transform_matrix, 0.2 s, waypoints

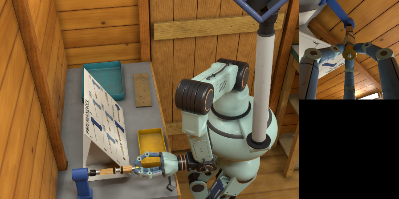R 383 251 126, 100 1 0, 0 36 93, 17, tips 0 -17 146, 16 9 146, -13 8 146. Base. Camera 406 1197 1219, -6 -77 -63, -99 10 -3
matrix: -0.010 -0.003 1.000 0.383 0.934 0.358 0.011 0.251 -0.358 0.934 -0.001 0.126; gripper: 0.017; thumb: 0.000 -0.017 0.146; index: 0.016 0.009 0.146; middle: -0.013 0.008 0.146
base: 0.000 0.000 0.000

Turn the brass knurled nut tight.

matrix: -0.010 -0.002 1.000 0.383 0.929 0.370 0.011 0.252 -0.370 0.929 -0.002 0.126; gripper: 0.003; thumb: 0.000 -0.001 0.138; index: -0.002 -0.003 0.135; middle: 0.003 -0.004 0.135
